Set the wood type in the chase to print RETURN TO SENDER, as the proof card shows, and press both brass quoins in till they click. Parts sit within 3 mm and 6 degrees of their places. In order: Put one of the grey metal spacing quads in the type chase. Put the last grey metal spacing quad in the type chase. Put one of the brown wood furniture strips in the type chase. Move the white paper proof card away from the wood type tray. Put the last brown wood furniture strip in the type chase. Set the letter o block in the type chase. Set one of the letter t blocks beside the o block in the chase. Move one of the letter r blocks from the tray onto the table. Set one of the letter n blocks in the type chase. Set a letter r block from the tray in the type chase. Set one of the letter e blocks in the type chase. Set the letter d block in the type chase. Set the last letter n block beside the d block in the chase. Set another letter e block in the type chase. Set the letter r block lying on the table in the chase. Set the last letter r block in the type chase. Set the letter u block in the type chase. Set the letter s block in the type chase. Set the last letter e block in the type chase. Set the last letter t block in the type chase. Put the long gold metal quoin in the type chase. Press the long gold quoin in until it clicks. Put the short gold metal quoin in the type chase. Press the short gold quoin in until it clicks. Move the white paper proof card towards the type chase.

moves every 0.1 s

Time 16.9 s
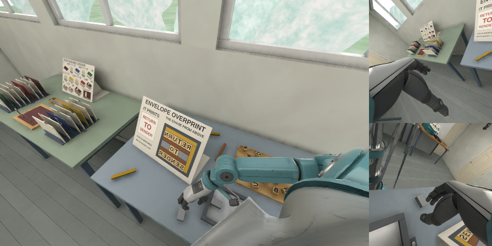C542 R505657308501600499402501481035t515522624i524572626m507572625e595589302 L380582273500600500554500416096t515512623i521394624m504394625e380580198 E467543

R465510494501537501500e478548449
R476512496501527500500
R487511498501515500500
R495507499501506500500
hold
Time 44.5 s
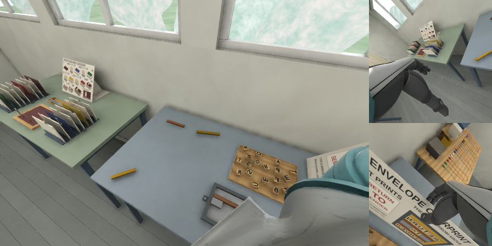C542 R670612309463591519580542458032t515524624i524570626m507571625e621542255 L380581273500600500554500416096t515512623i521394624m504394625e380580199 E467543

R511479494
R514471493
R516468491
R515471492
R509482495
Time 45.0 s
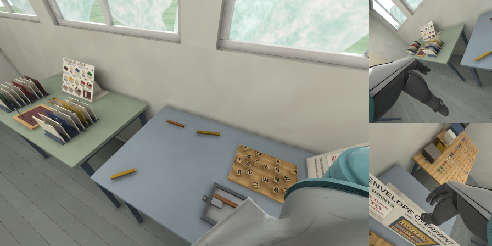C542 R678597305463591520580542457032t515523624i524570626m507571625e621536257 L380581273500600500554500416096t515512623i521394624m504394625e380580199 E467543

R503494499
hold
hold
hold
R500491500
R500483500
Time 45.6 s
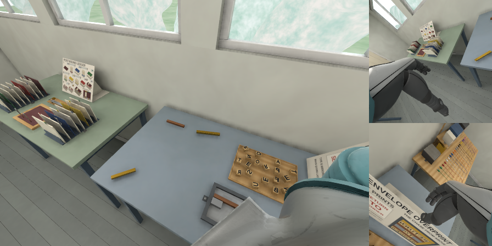C542 R678597305463591520580542457032t515523624i524570626m507571625e621535257 L380581273500600500554500416096t515512623i521394624m504394625e380580199 E467543

R500480500
R500482500
R500489500
R500496500
hold
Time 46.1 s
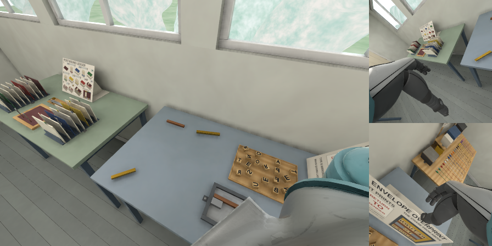C542 R678588305463591519580542457032t515523624i524570626m507571625e621532257 L380581273500600500554500416096t515512623i521394624m504394625e380580199 E467543

R500500500
hold
B502503502
B509512508
B518525516
B526536522
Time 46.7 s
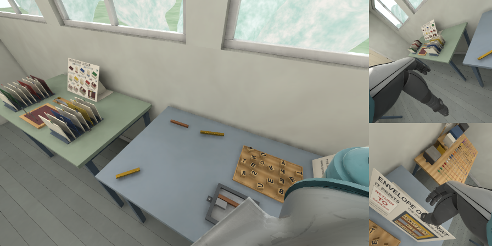C542 R678589305462591520580542457032t515523624i524570626m507571625e616532259 L379581273499600500554500416096t515512623i521394624m504394625e376580198 E467543

B531543526
B531544527
B528539525
B522530519
B514519512
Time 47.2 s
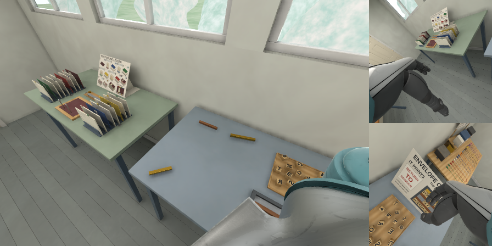C542 R678588305463591519580542457032t515523624i524570626m507571625e622532257 L380582273500600500554500416096t515512623i521394624m504394625e381580199 E467543

B506507505
B511499506
B525496513
B540496521
B550496526
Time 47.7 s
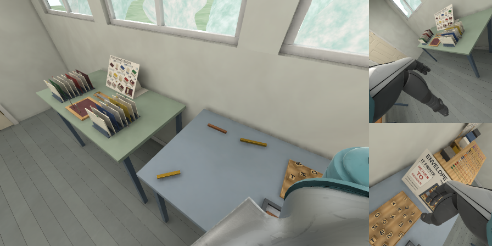C542 R678589305463591520580542458032t515523624i524570626m507571625e619532258 L379581273500600500554501416096t515512623i521394624m504394625e378580200 E467543

B554497528
B550497526
B540498521
B525499513
hold
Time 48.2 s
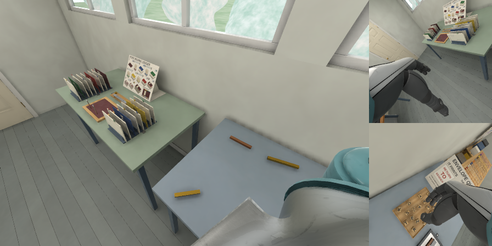C543 R678588304463591519580542457032t515523624i524570626m507571625e621532256 L380582272500600500554500416096t515512623i521394624m504394625e380580197 E467543

hold
hold
hold
hold
hold
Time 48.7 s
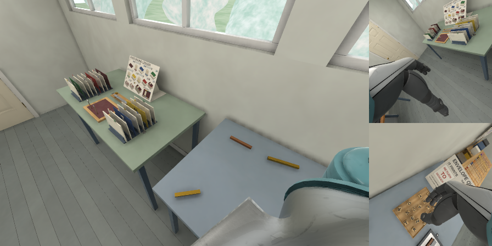C543 R678588305463591519580542457032t515523624i524570626m507571625e621532257 L380581273500600500554500416096t515512623i521394624m504394625e380580198 E467543

hold
hold
hold
hold
hold
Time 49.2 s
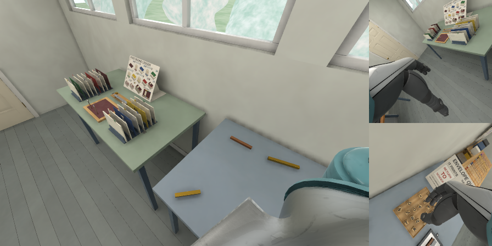C542 R678588305463591520580542457032t515523624i524570626m507571625e621532257 L380581273500600500554500416096t515512623i521394624m504394625e380580199 E467543

E490502
E466507
E433514
E404521
E389524
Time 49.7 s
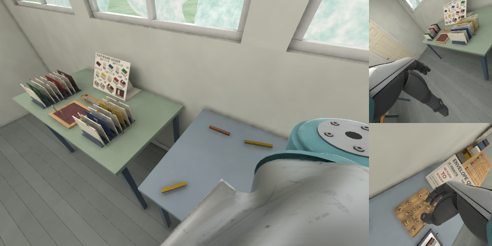C545 R657588345459591510588542477032t515523624i524570626m507571625e612531286 L374581245500600500572500431096t515512623i521394624m504394625e391580173 E454545

E394523
E417518
hold
hold
hold
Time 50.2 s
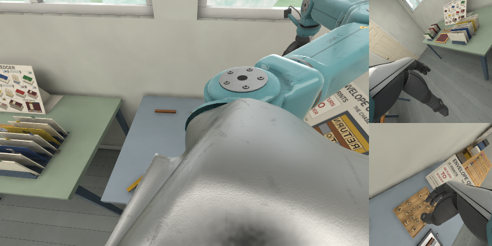C550 R599586401459591493590542514032t515523624i524570626m507571625e582530328 L380579196500600500594500465096t515512623i521394624m504394625e424578137 E431551

hold
hold
hold
hold
R492501504500498499500t500503500i500496500m500496500
R482503509500494498500t500504499i500496499m500498499
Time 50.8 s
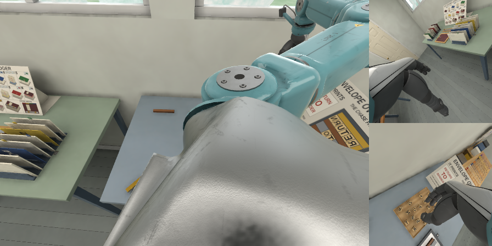C550 R596587403460591492590541517029t515525624i524568626m507569625e581530329 L380579195500600500594500466096t515512623i521394624m504394625e425578136 E430551

R467510517501490497500t501515497i499491498m499493498
R455518523501487496500t500500501i500499500m500499500
R447524525502484495500t501507499i499496499m500496499
R446526525502483495500t499495502i500503501m500501501
R445527523502484496500
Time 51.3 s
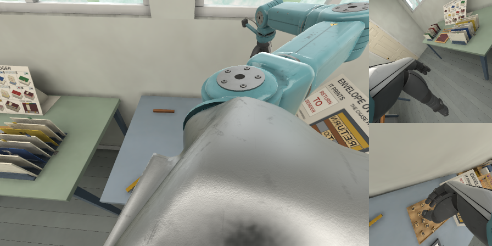C551 R574596413469594486586534538017t516532623i523563625m506565624e576532337 L380579195500600500594500466096t515512623i521394624m504394625e425578136 E430551

R445528522502484496500
R444529520503483496500t500498500
R444529517504483496500
R444529514504484496500
R444530512504484496500
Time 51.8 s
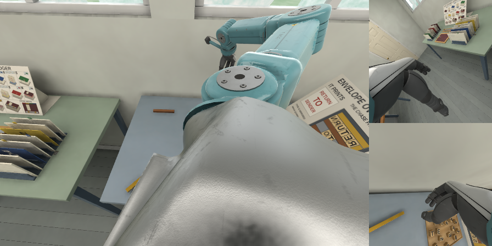C550 R545611423481597483573525564024t515528624i523566626m506566625e564536350 L380579195500600500594500466096t515512623i521394624m504394625e425578136 E430551

R444531509504484496500
R443532506504483497500
R443532503504483497500
R444531501505484497500
R444531498505484498500
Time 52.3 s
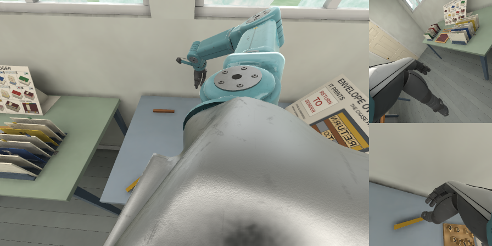C550 R513630426493599487549515586024t515527624i523566626m506566625e547541361 L380579195500600500594500466096t515512623i521394624m504394625e425578136 E430551

R444532496505484498500
R444532494505484498500
R444533492505484499500
R445533490505485499500
R446533489505485499500e456519503
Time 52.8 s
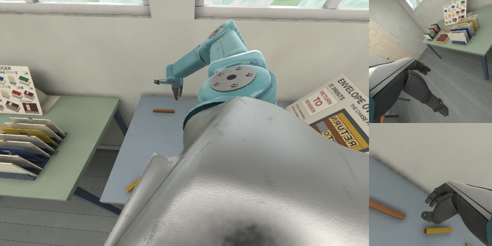C550 R483647422499600494522506597024t515527624i523566626m506566625e526550367 L380579195500600500594500466096t515512623i521394624m504394625e425578136 E430551

R450533490505486499500e454521500
R455530491504487500500e460520496
R469525492503491500500
R482517495502495500500
R492508498
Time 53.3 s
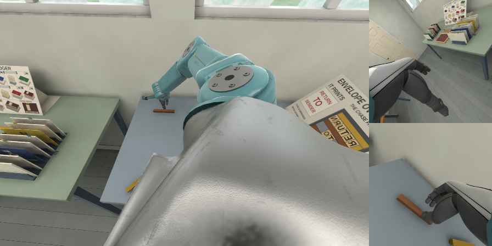C550 R467660418500600499506501600024t515527624i523566626m506566625e508559365 L380579195500600500594500466096t515512623i521394624m504394625e425578136 E430551

R497502500501499501500
hold
R501500500500500500500
hold
hold
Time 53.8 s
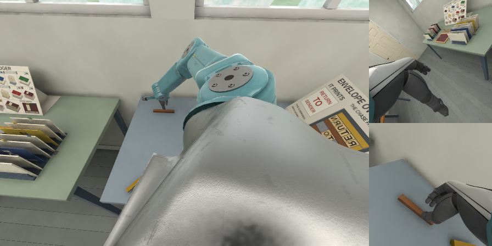C550 R466660418500600500505500600024t515527624i523566626m506566625e507560365 L380579195500600500594500466096t515512623i521394624m504394625e425578136 E430551

R496511500
R493522500
R494524500
R497518501t500503500i500497500m500498500
R499510501t500505500i500495500m500496500
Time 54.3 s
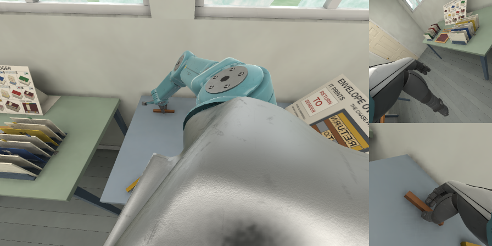C551 R464669418500600500505500600021t515529624i523565626m506565625e501568361 L380579195500600500594500466096t515512623i521394624m504394625e425578136 E430551

Rt500505500i500494500m500495500
Rt500505500i500494500m500495500
Rt500504500i500494500m500495500
R500500500t500499500i500499500m500495500
Rt500504499i500497499m500499500
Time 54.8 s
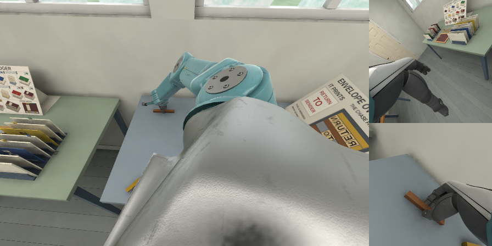C550 R464670418500600500505500600014t515531625i524559626m506559626e500569361 L380579195500600500594500466096t515512623i521394624m504394625e425578136 E430551

Rt501510497i499495498m500498498
Rt501516495i499493497m500497497
Rm500495497
R500497500t502514496i499493498m500494498
R500492500
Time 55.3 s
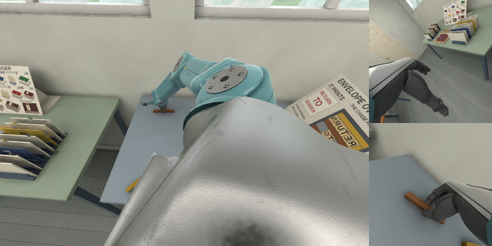C551 R464669418500600500505500600011t515533624i524559625m507560625e501568361 L380579195500600500594500466096t515512623i521394624m504394625e425578136 E430551

R500483501
R500475500
R501473490
R503476472500498500500e524474510
R505481455500496500500
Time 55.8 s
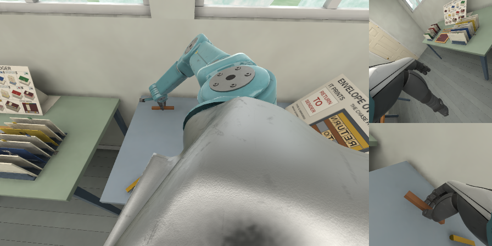C551 R464657411500600501503499600011t515533624i524559626m507560625e509558366 L380579195500600500594500466096t515512623i521394624m504394625e425578136 E430551

R507486443499496500500
R507489437499496500500
R507491435499496500500
R507492434499495500500
R507494434499495499500e500500500
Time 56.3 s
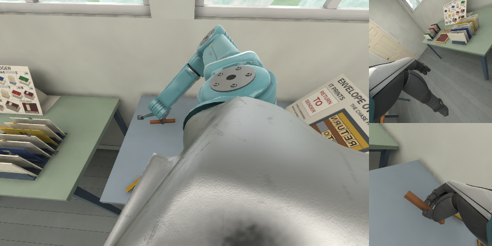C550 R468651381499600500496499600011t515533624i524559626m507560625e520553367 L380579195500600500594500466096t515512623i521394624m504394625e425578136 E430551

R507496434499495499500
R507497434500496500500
R508498434500496499500
R507499434499495499500
R507501436499495499500
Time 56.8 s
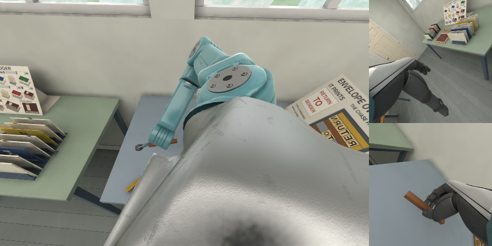C550 R472649343500600500486500599011t515533624i524559626m507560625e513559365 L380579195500600500594500466096t515512623i521394624m504394625e425578136 E430551

R507504440499496500500
R505506451499497500500
R503507467500498500500
R502506482
R501504493
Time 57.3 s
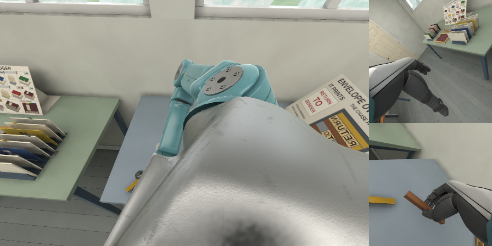C550 R474652324500600500482499598011t515533624i524559626m507560625e501573359 L380579195500600500594500466096t515512623i521394624m504394625e425578136 E430551

R500502499499499499500t503513496i498492497
hold
hold
B499500500
B494498497
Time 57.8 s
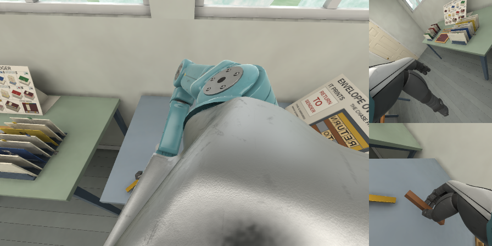C551 R474652324500600500482500598011t516533624i524559626m507560625e501573359 L380579195500600500594500466096t515512623i521394624m504394625e425578136 E430551

B484496492
B472493486
B462490481
B453487477
B446486473
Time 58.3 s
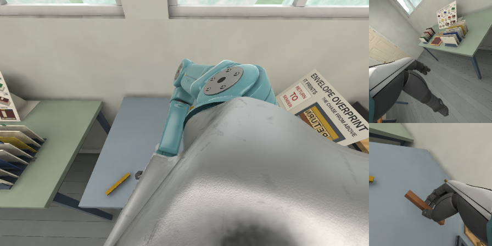C551 R474652324500600500482500598011t516533624i524559626m507560625e497573359 L380579195500600500594500466096t515512623i521394624m504394625e423578136 E430551

B441485470
B438485469
B437484469
B439485470
B444486472
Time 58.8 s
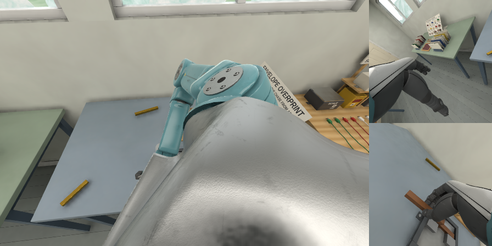C551 R474652324500600500482500598011t516533624i524559626m507560625e496573359 L380579195500600500594500466096t515512623i521394624m504394625e422578135 E430551

B450487475
B458489479
B467491483
B477494488
B489497494
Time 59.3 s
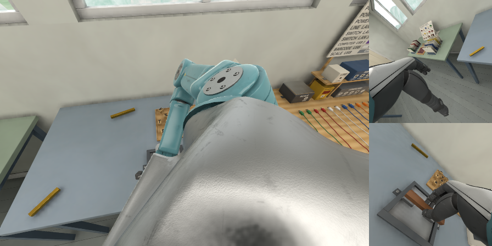C551 R474652324500600500482500598011t516533624i524559626m507560625e499573359 L380579195500600500594500466096t515512623i521394624m504394625e423578136 E430551

hold
hold
hold
hold
hold
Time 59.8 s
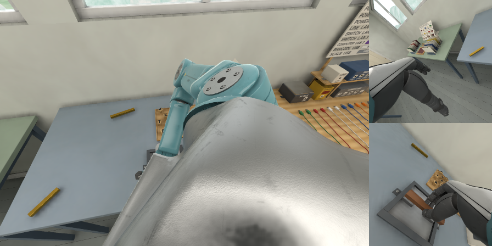C550 R474652324500600500482500598011t516533624i524559626m507560625e501573359 L380579195500600500594500466096t515512623i521394624m504394625e424578136 E430551

hold
hold
R499507500
R500514499
R500517499
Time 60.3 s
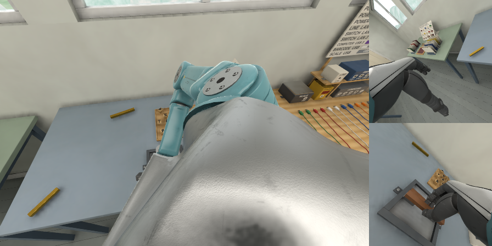C550 R474656324500600500482500598011t516533624i524559626m507560625e501574358 L380579195500600500594500466096t515512623i521394624m504394625e425578136 E430551

R499515499
R499509500
hold
hold
hold
R503502500500501500500
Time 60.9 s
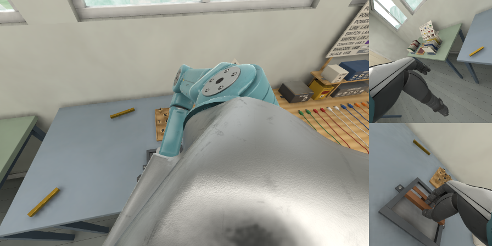C550 R473659324500600500482500598011t516533624i524559626m507560625e500576357 L380579195500600500594500466096t515512623i521394624m504394625e425578136 E430551

R505506500t501513496m499494497
R504510500501501501500e508509497
R502513500e510512495
R501515500e506510495
R499514500
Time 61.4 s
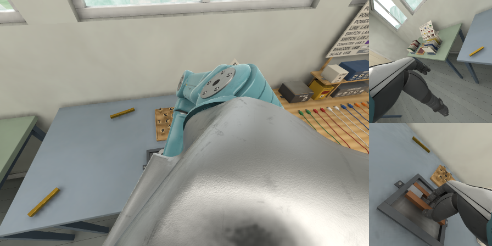C550 R475665324500600501483499599011t516533624i524559626m506560625e503580355 L380579195500600500594500466096t515512623i521394624m504394625e425578136 E430551

R497509500
R496504499t501510497i499494498m500496498
Rt500503499i500498499m500498499
R499500500t500499500i500501500m500501500
Rt500499500i500501500m500501500
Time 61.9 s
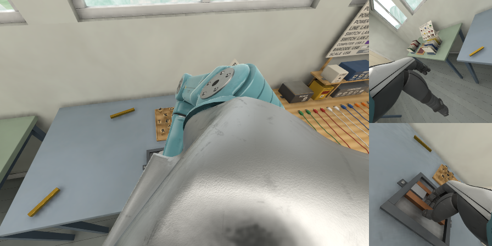C550 R474668324500600501483499599013t515532624i524560626m506560625e502582354 L380579195500600500594500466096t515512623i521394624m504394625e425578136 E430551

R500499500t500499500i500502500m500502500
R500499500t500498500i500503500m500502500
Rt500497500i500503500m500503500
Ri500504500
R500498500t500499500
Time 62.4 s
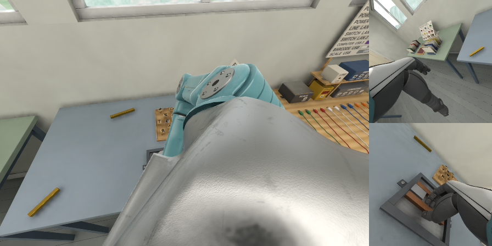C550 R474667324499600501483499599019t515529625i524563626m506563625e502582354 L380579195500600500594500466096t515512623i521394624m504394625e425578136 E430551

R500493500i500501500
R500485500
R500478500
R500473500
R500471500
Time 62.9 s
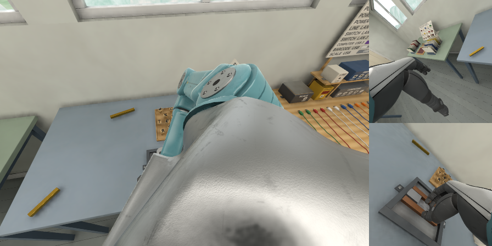C550 R474658324499600501483499599021t515529625i524565626m506564625e504578357 L380579195500600500594500466096t515512623i521394624m504394625e425578136 E430551

R500477500e500490506
R500489500
hold
R500500500
hold
B501500500
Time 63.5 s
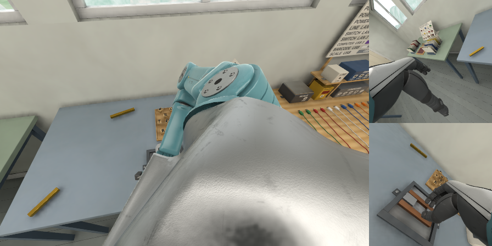C550 R474652324499600501483499599021t515529625i524565626m506564625e504575359 L380579195500600500594500466096t515512623i521394624m504394625e425578136 E430551

B510499500
B524497500
B535495500
B535495500
B525497500
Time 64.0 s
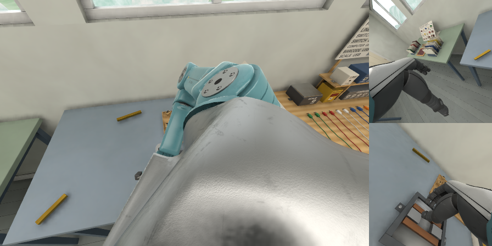C551 R474652324500600500483500599021t515529625i524565626m506564625e507575357 L380579195500600500594499466096t515512623i521394624m504394625e428578135 E430551

hold
hold
hold
hold
hold
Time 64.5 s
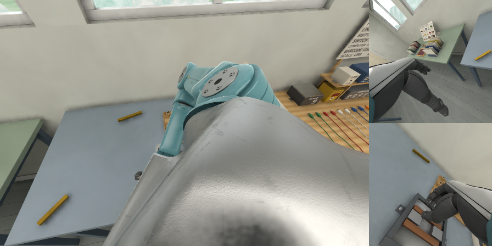C550 R474652324499600501483499599021t515529625i524565626m506564625e504575359 L380579195500600500594500466096t515512623i521394624m504394625e424578136 E430551

hold
hold
hold
hold
R502496509m500501500
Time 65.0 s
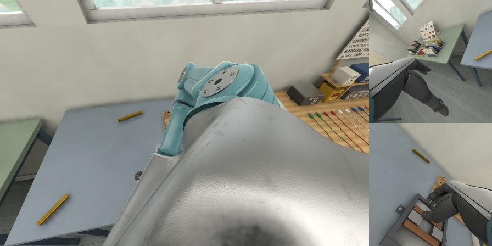C551 R474652324500600500483499599021t515529625i524565626m506564625e504575358 L380579195500600500594500466096t515512623i521394624m504394625e425578136 E430551

R506491519500501500500t500494500i500506500m500507500
R511491537t500493500i500507500m500508500
R515493553500502500500
R518496562500503500500
R519499564
